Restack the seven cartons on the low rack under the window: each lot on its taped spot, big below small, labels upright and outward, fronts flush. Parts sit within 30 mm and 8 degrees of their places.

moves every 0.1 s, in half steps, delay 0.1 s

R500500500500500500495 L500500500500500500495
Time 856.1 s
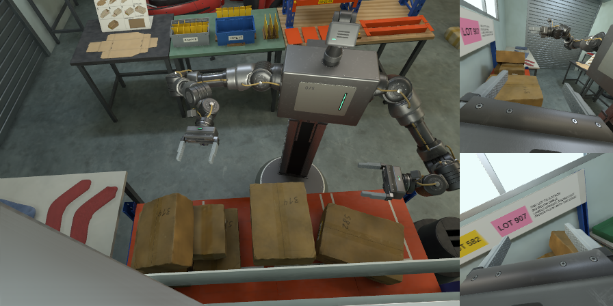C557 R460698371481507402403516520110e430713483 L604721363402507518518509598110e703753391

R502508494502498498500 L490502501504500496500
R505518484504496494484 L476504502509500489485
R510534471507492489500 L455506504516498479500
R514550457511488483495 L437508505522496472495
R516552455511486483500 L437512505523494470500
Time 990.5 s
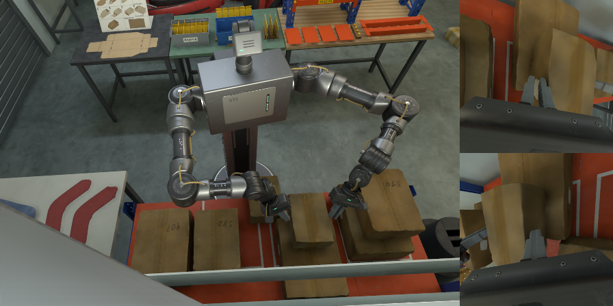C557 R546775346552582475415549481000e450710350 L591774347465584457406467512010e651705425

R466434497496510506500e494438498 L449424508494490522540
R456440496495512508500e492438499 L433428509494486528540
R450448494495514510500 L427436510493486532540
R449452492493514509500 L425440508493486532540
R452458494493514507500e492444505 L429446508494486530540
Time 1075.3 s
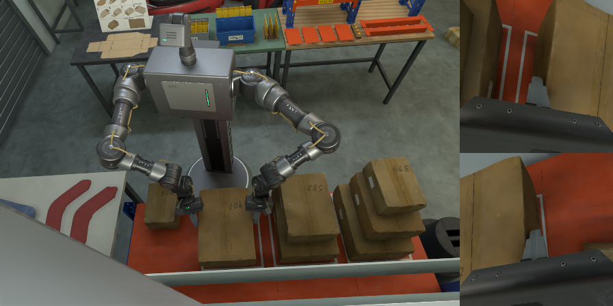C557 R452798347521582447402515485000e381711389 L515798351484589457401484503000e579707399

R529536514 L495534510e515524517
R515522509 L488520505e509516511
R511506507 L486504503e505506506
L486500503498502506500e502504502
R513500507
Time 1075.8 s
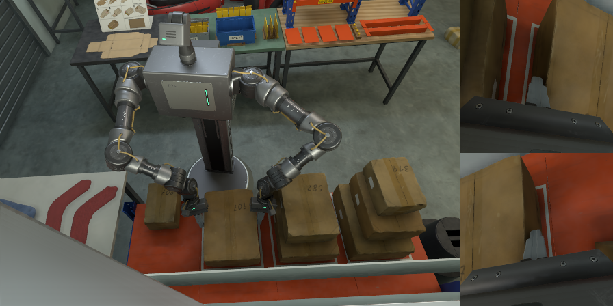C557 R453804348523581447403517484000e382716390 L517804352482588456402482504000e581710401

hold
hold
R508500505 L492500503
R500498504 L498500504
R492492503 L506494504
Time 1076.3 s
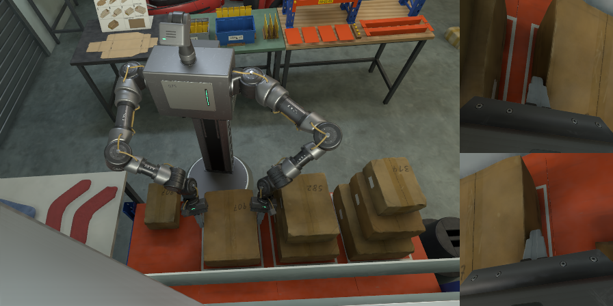C557 R453804348524581447403518483000e381717390 L517804352482588456402481504000e581710402

R484482503 L514484505
R482460499 L510460503
R486442503e482452495 L498440504
R483440507502498498500 L482438504
R477452508 L471452510502500502500
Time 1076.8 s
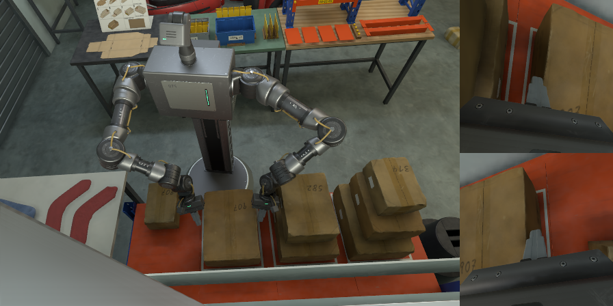C557 R450794349526581447404519482000e375709389 L518795353480587456402480504000e584705404

R471468510504498496500 L463468511
R465476513 L455476512502502502500
R450476520506498495500 L436476517502502502500
R436470527509498493500 L416470525504502502500e442478443
R419466529509496491500 L397466530506502504500e423468431
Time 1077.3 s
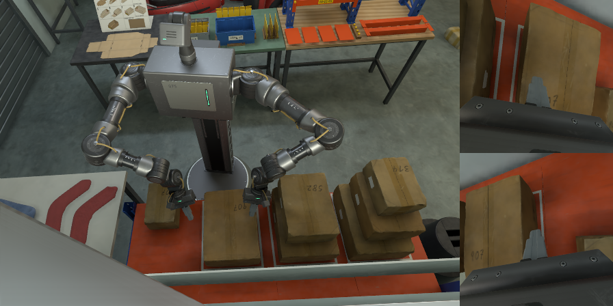C557 R439787353530582451405524482000e361703391 L505788357477588458403477505000e577702397

R411468533509496491500 L387466533506502504500
R411476537511496491500 L387474533506502504500
R417478535511496491500 L391478533504502504500
R431488530509496493500e416490541 L410488527504502504500
R446494524506496495500 L428492522
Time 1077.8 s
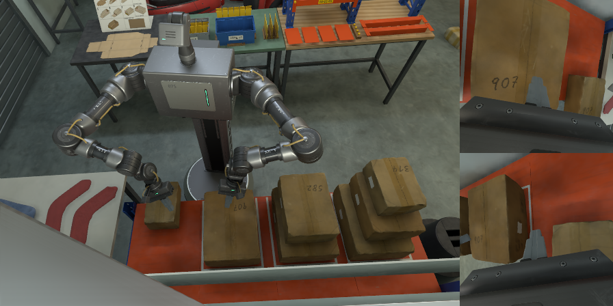C557 R420781361537583458407532481000e340700400 L480782364474588461404474506000e557696383

R458498517506496497500 L447498516
R465500513504498496500 L457500514502502502500
R456506518504498496500 L444506517504502504500e442498479
R440510525506498495500 L424510522504502504500
R423518530509496491500 L401518528504502504500
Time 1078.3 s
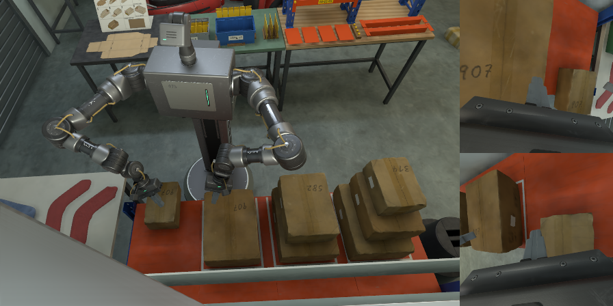C557 R409781366541583463409536480000e326700408 L466782368471588463404471506000e541695376

R411528535511496491500 L389526533504502504500
R409536537511496491500e432522573 L385534535506502504500
R415540535511496491500e440516569 L389538533506502504500
R421542532509496491500 L399540532504502504500
R431538528509496493500 L411538527502502504500
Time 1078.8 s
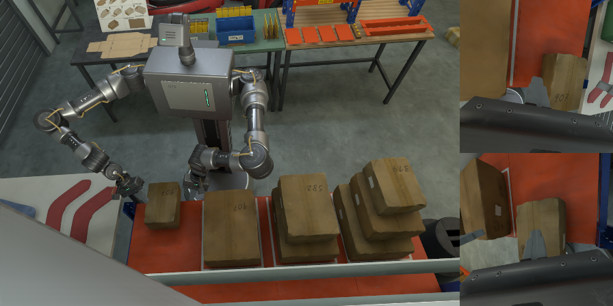C557 R386790375550582472413546480000e307706428 L436790377467589468406468507000e508704372

R446532524506496495500 L432532522502502504500e437530507
R462524517504498496500 L451522514
R481514506 L477512506502500502500
L494506503
L502500500
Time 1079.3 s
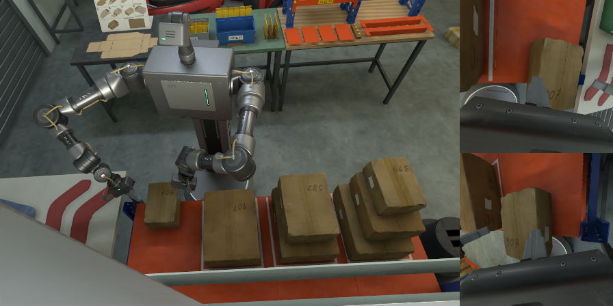C557 R377796378553581476415549481000e303708434 L425796381466589469406466507000e498709373

R500498500
hold
R498508500 L500508500
R502524500 L500524500
R502544500 L500544500500502500500
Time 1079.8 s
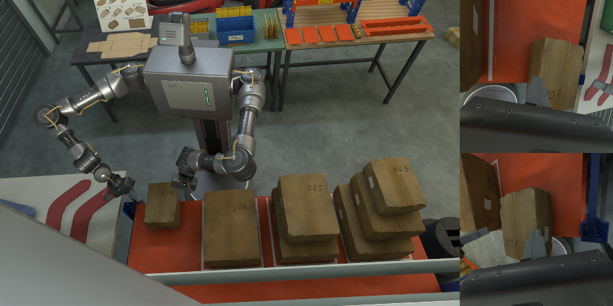C557 R377798378552582475415549481000e303709434 L425798381466589469406466507000e499710373

R502560502 L500558498
R506562500 L496562500
R512554503 L490552499
R516536501 L484536501
R520520502 L482518501
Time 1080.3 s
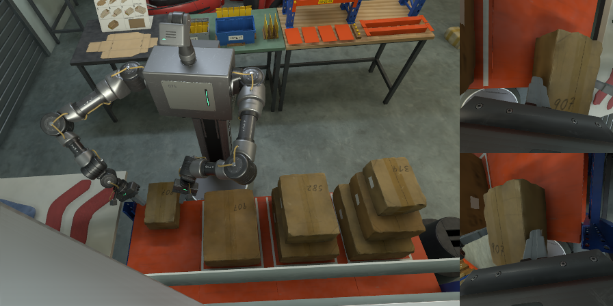C557 R379810379552582476415549481000e306716432 L424810380465589470406466507000e499720375

R522502502 L482504501
R520496502 L484494499
R520482502 L486480499
R518458501 L486458501e486466495
R516442501 L486442503
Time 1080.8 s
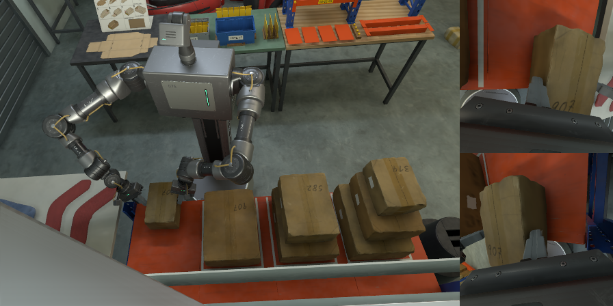C557 R381810379551583475414547482000e307718430 L422810380467589470406467507000e496721376

R516440503e496466498 L486440505
R516454501500498494500 L488454503
L488472501
R516490501 L488488501500502504500
hold
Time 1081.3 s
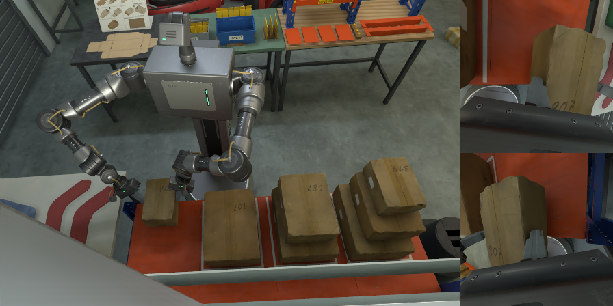C557 R381801379551583475414548482000e305711431 L422801380467590470406468507000e495713374

hold
hold
hold
hold
R518492499 L490492501
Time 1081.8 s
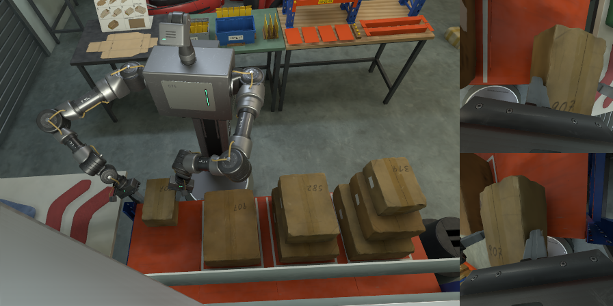C557 R381801379551583475414548482000e305711431 L422800380468590470405469508000e494713374

R526482498 L500482500
R540468497 L514466497
R561448493 L535446493
R579432490 L553430490
R591418487 L565418487
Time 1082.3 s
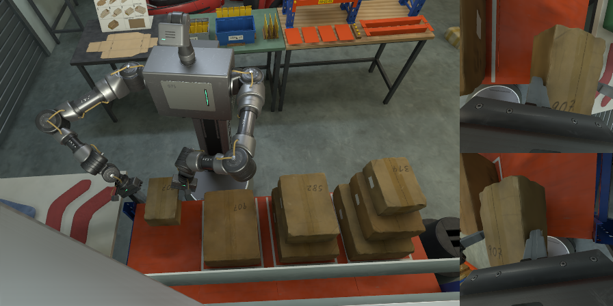C557 R389793377551583476414548482000e308708427 L429792379468590470405468508000e502706372

R595414488 L571414486
R599412486e551450442 L573414486e594428502
R601416486e559446441 L577418486e600434508
R610432485 L586434485500500506500e613448517
R620450484 L596452482
